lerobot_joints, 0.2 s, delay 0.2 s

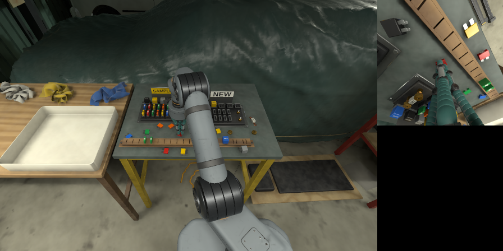R joints -38 23 54 77 -15 57 89, 620 213 20, 0 1 -100, -100 -1 0, 5. Torso joints 784. Base. Head 0 49. Camera 17 169 756, 66 0 -75, 0 -100 0
{"j1.pos": -37.9, "j2.pos": 23.2, "j3.pos": 54.2, "j4.pos": 76.8, "j5.pos": -14.8, "j6.pos": 57.3, "j7.pos": 88.8, "grip.pos": 4, "t1.pos": 784.5, "forward.pos": 0.0, "left.pos": 0.0, "turn_left.pos": 0.0, "pan.pos": 0.1, "tilt.pos": 48.7}

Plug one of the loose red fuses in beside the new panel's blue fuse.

{"j1.pos": -37.1, "j2.pos": 23.0, "j3.pos": 54.9, "j4.pos": 76.0, "j5.pos": -15.1, "j6.pos": 57.6, "j7.pos": 88.2, "grip.pos": 6, "t1.pos": 784.2, "forward.pos": 0.0, "left.pos": -0.2, "turn_left.pos": 0.0, "pan.pos": 0.1, "tilt.pos": 48.7}
